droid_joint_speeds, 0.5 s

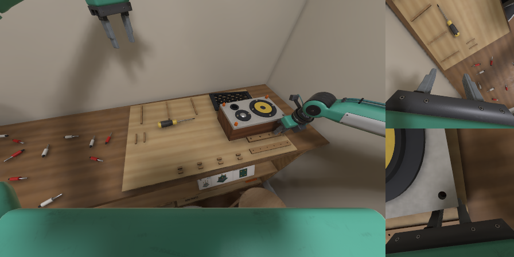R joints 108 77 -122 114 83 -65 25, 520 -430 40, 21 5 -98, 23 -97 0, 28. L joints 119 34 -95 74 111 -108 -78, 648 237 386, 0 0 -100, -87 50 0, 58. Torso joints 552. Base. Head 0 50. Camera 131 -1 538, 63 0 -77, 0 -100 0

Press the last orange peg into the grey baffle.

[0.00, 0.00, 0.00, 0.00, 0.00, -0.01, 0.00, 1.00, 0.00, 0.00, 0.00, 0.00, 0.00, 0.00, 0.00, 0.47, 0.000, 0.000, 0.000, 0.000, 0.00, 0.00]
